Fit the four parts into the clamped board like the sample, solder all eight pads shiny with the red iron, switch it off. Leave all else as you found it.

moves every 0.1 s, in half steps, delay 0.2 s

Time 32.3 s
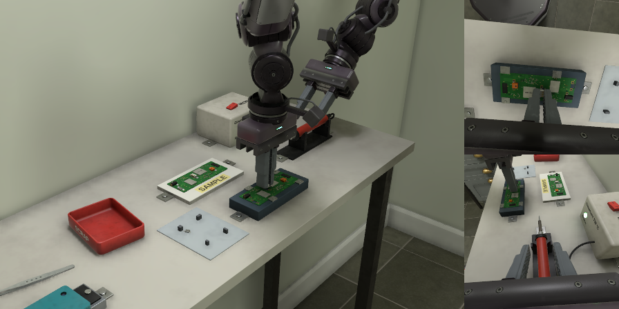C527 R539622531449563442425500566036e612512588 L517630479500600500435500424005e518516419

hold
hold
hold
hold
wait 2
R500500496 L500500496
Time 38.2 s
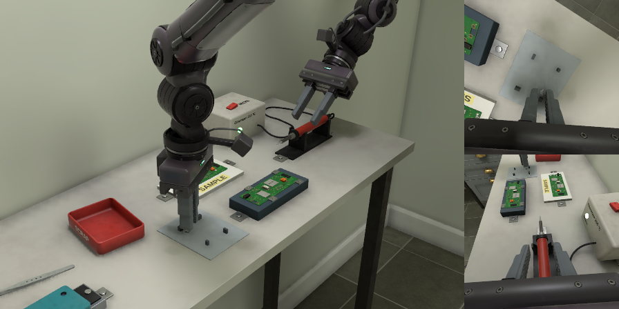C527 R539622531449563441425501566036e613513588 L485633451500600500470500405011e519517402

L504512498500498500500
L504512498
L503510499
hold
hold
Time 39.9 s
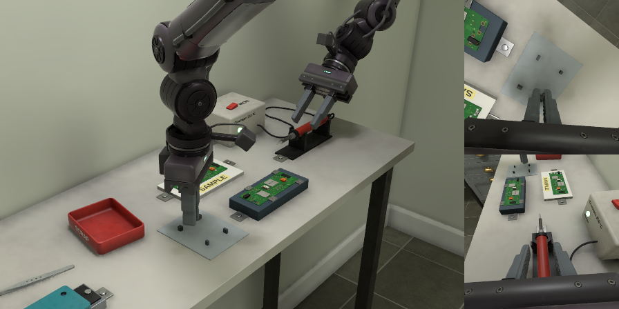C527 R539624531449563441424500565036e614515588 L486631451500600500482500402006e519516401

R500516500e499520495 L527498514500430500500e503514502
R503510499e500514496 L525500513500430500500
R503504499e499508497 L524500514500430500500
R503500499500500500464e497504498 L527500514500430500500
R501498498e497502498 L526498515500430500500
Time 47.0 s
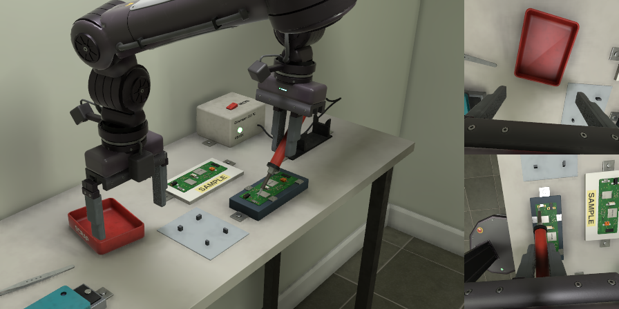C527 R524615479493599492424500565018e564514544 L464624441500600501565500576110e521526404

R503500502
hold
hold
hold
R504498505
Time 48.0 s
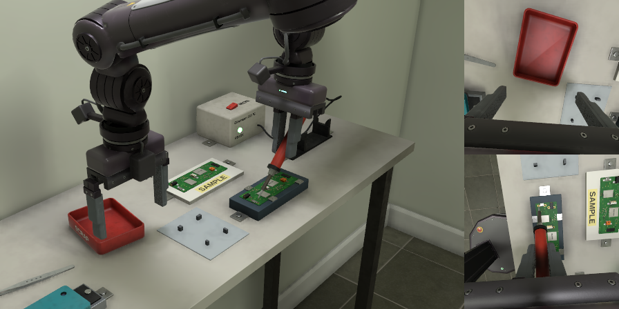C527 R525615480493599492424500565018e564514543 L464624441500600500565500576110e521526404

R503504499
R503508499
R503508499
R503506499
hold
R503500502
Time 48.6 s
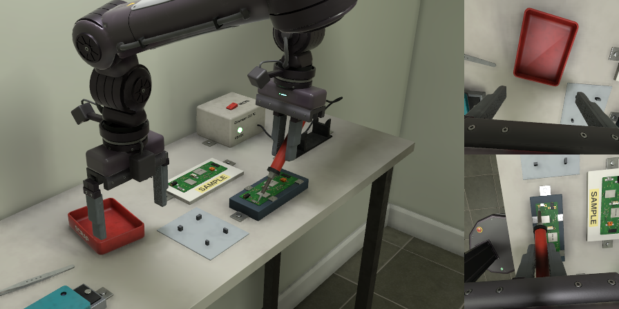C527 R525617479493599492424500565018e564515542 L464624441500600500565500576110e521526404

hold
hold
hold
hold
hold
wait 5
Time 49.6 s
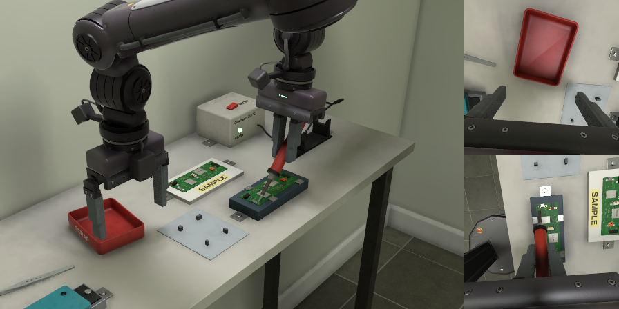C527 R525617479493599492424500565018e564515542 L464624441500600500565500576110e521526404

hold
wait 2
R502494501
R500488504
R493488508
R490494513
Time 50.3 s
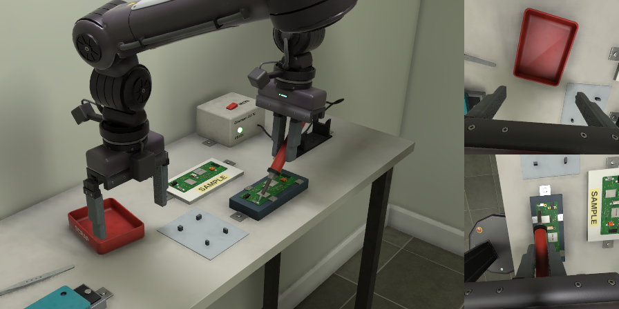C527 R524617479493599492424500565018e564515542 L464624441500600500565500576110e521526404

R493502512
R496506507
R501506503
R502504501
hold
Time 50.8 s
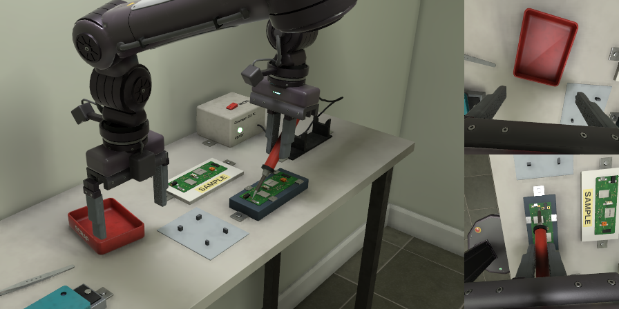C527 R522617482493599492424500565018e564515543 L464624441500600500565500576110e521526404

hold
R502502501
hold
hold
hold
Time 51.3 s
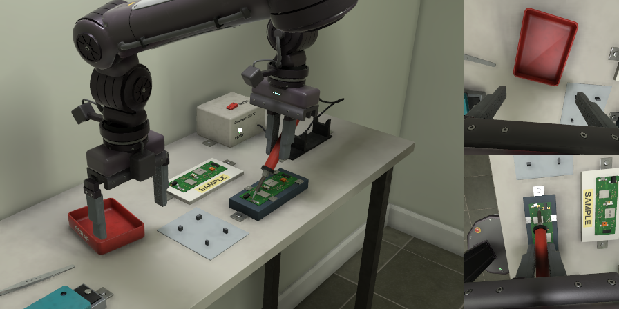C527 R522617482493599492424500565018e564515543 L464624441500600500565500576110e521526404

hold
hold
hold
hold
hold
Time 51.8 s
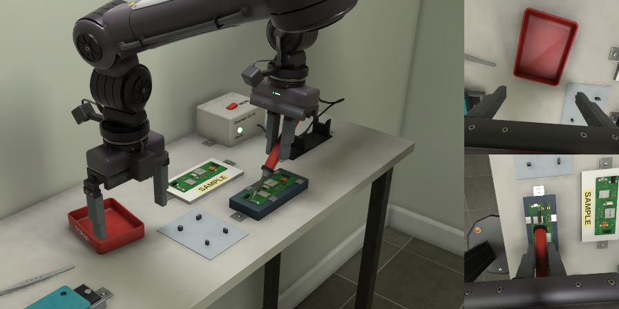C527 R522617482493599492424500565018e564515543 L464624441500600500565500576110e521526404

hold
hold
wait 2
R502496501
R502492504
R500492507
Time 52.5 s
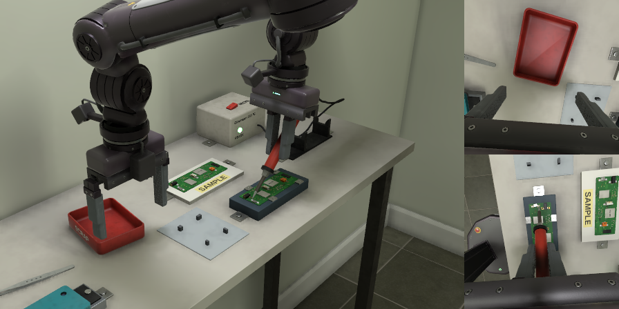C527 R522617482493599492424500565018e564515543 L464624441500600500565500576110e521526404

R502496513
R503500511
R503502507
R503504502
R502504501
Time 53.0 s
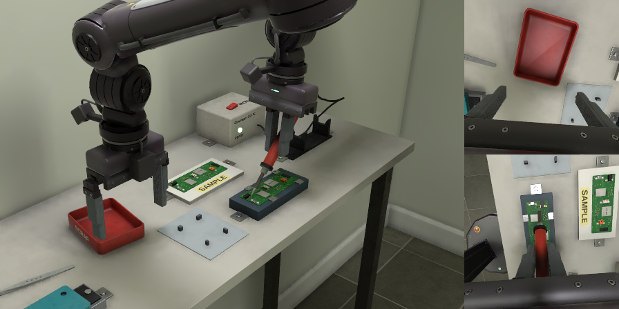C527 R522616484493599492424500565018e564514544 L464624441500600500565500576110e521526404

hold
hold
hold
hold
hold
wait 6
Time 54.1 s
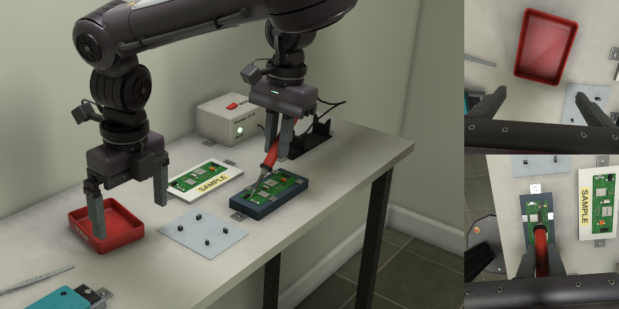C527 R522617484493599491424500565018e565515544 L464624441500600500565500576110e521526404

hold
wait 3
R502492501
R501486503
R493486508
R490494513
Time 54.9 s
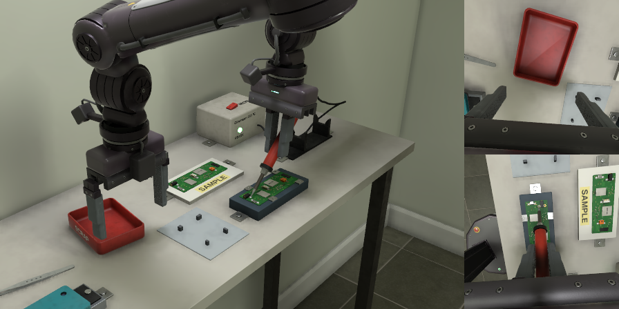C527 R522617484493599492424500565018e565515544 L464624441500600500565500576110e521526404

R494502510
R499508506
R501510503
R502506501
hold
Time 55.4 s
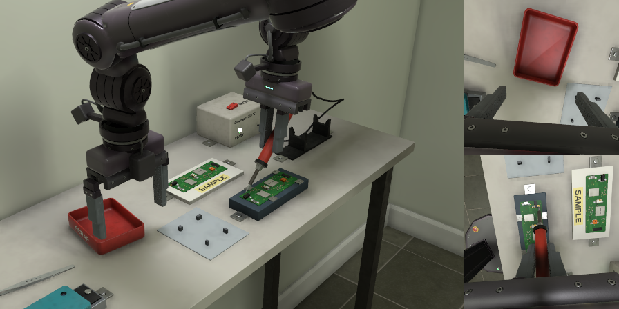C527 R519616486493599492424500565018e565514544 L464624441500600500565500576110e521526404

hold
hold
hold
hold
hold
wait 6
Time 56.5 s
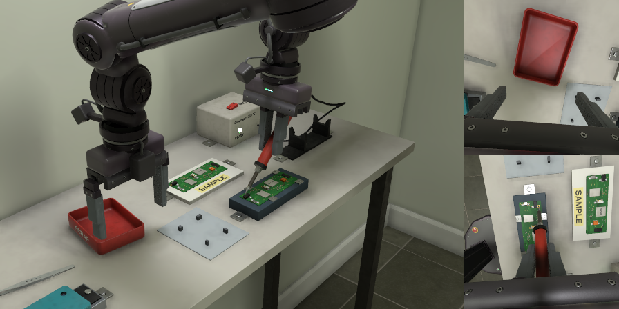C527 R519617486493599492424500565018e565514544 L464624441500600500565500576110e521526404

hold
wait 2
R505492503
R510484506
R522482518
R535490531e511486532
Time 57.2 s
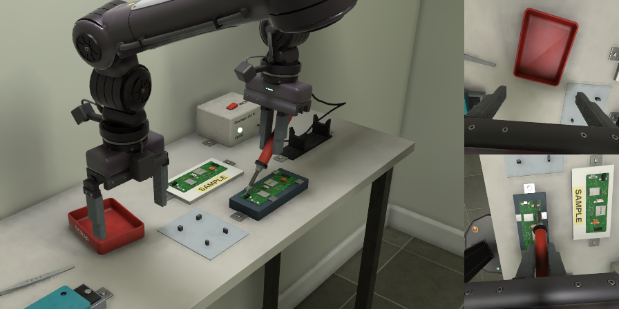C527 R520616486493599492424500565018e565514544 L464624441500600500565500576110e521526404

R537498532e512488531
R530502528e514500527
R518508516e507506511
R509510505e501510498
R502508501e499508495
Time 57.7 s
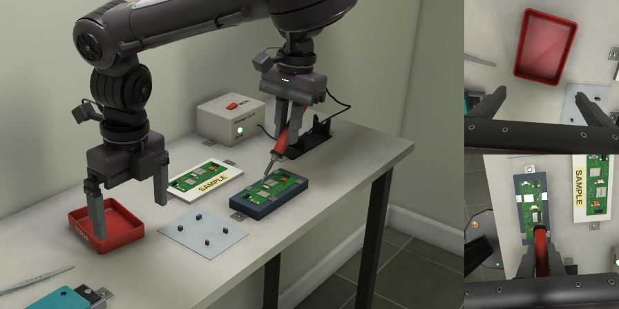C527 R526615493493599492424500565018e568511553 L464624441500600500565500576110e521526404

R502506501
R504502500
hold
hold
hold
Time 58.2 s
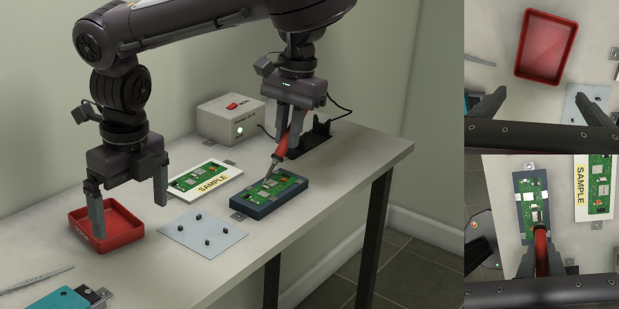C527 R527617493493599492424500565018e569513553 L464624441500600500565500576110e521526404

hold
hold
hold
hold
hold
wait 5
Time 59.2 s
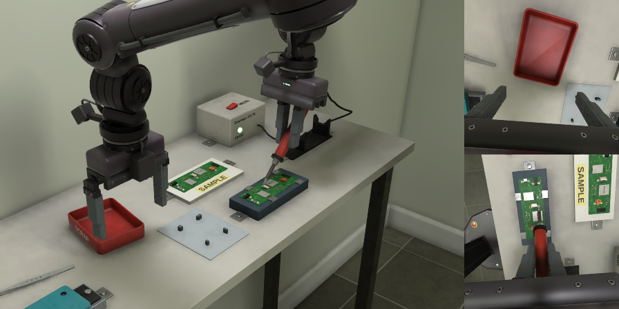C527 R527617493493599492424500565018e569513553 L464624441500600500565500576110e521526404

hold
R504492500
R507484497
R513486489
R520494486
R518502490
R510508495
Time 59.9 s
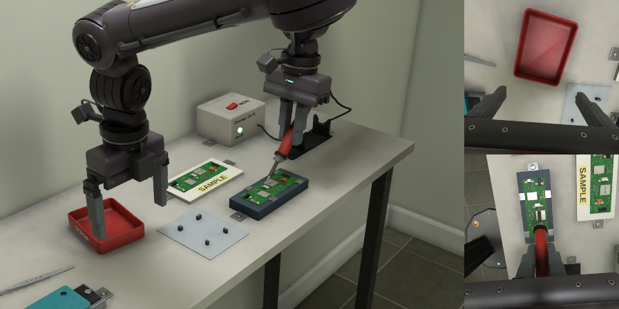C527 R529615492493599492424500565018e568512553 L464624441500600500565500576110e521526404

R505510499
R502508501
hold
hold
hold
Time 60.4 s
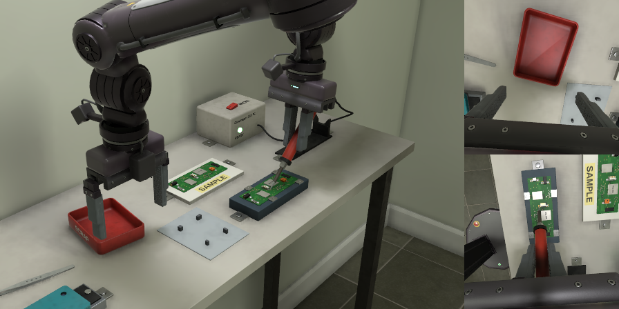C527 R530617490493599492424500565018e568513553 L464624441500600500565500576110e521526404

hold
hold
hold
hold
hold
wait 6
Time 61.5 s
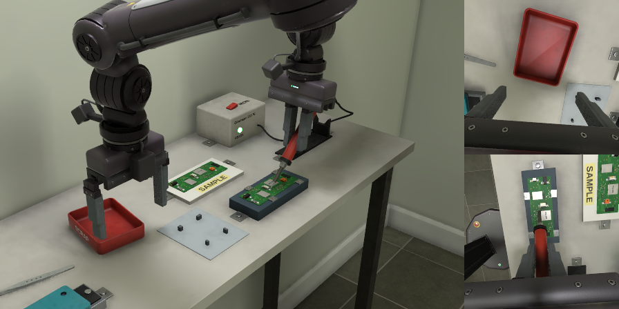C527 R530617490493599491424500565018e569513553 L464624441500600500565500576110e521526404

hold
R505490503
R509484508
R522484518
R536490529
R539496533
R532502529
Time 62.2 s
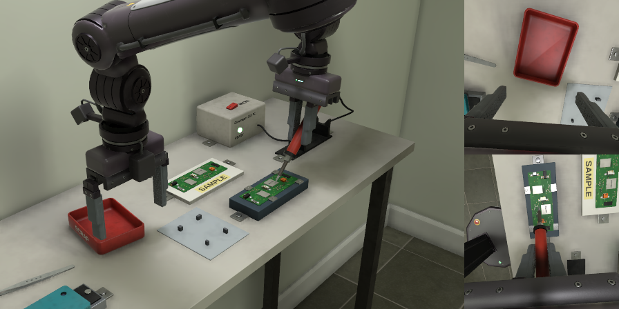C527 R534615493493599492424500565018e570512556 L464625441500600500565500576110e521526404

R518508516
R508512507
R503510502
R502506501
hold
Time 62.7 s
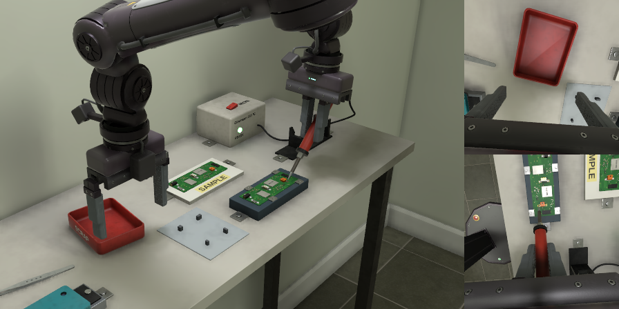C527 R539617498493599492424500565018e574512562 L464624441500600500565500576110e521526404

hold
hold
hold
hold
hold
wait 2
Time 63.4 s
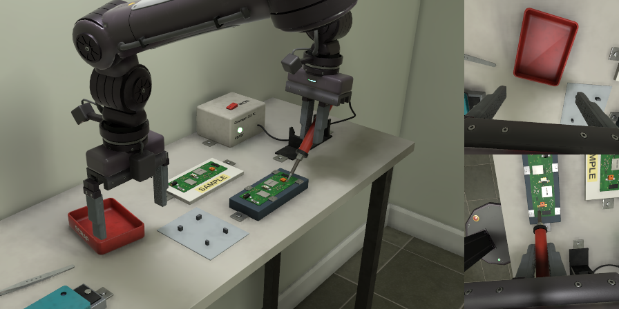C527 R539617498493599492424500565018e574512562 L464624441500600500565500576110e521526404

hold
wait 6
R502492501
R500486504
R493486508
R489494514
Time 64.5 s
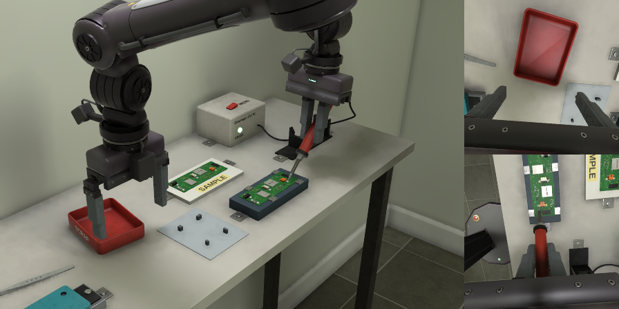C527 R539617498493599492424500565018e574512562 L464624441500600500565500576110e521526404

R490504513
R496508507
R502508501
R502506501
hold
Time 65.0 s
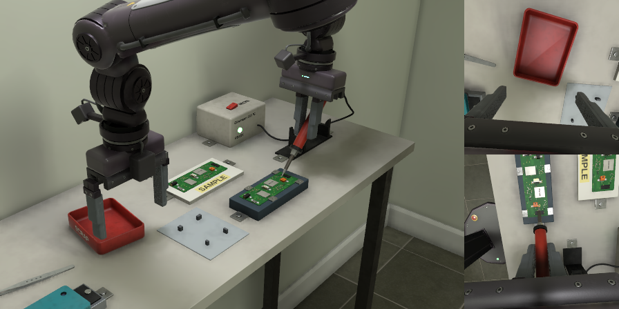C527 R536616501493599492424500565018e574512562 L464624441500600500565500576110e521526404

hold
hold
hold
hold
hold
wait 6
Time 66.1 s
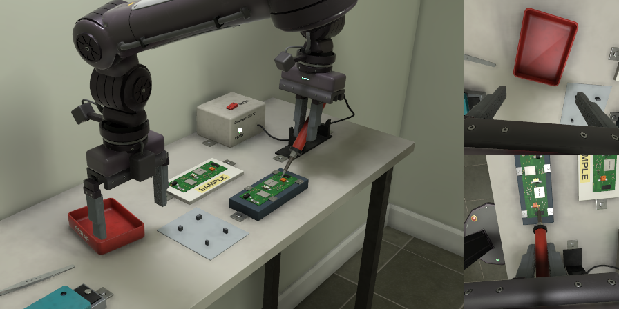C527 R536617501493599492424500565018e574512562 L464624441500600500565500576110e521526404

hold
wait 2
R503494502
R503486502
R502480504498500503500
R504484512494500506500
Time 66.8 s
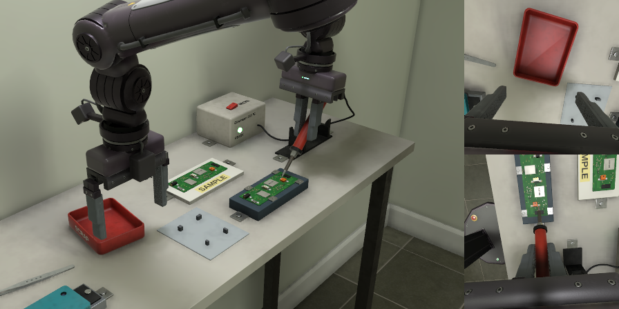C527 R536616501493599492424500565018e574512562 L464624441500600500565500576110e521526404

R507496527486500512500
R507508542477500519500
R508512549472500523500
R508512549471500525500
R508512549471500525500
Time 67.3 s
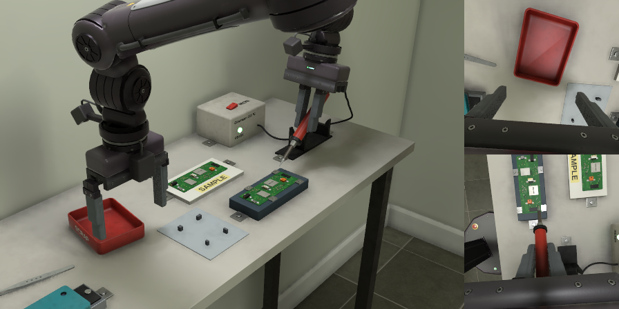C527 R537616507483596479424500565018e584511573 L464624441500600500565500576110e521526404

R506510548471500525500
R506510548471500525500
R505510550471500525500
R507510551473500526500
R508510549474500524500
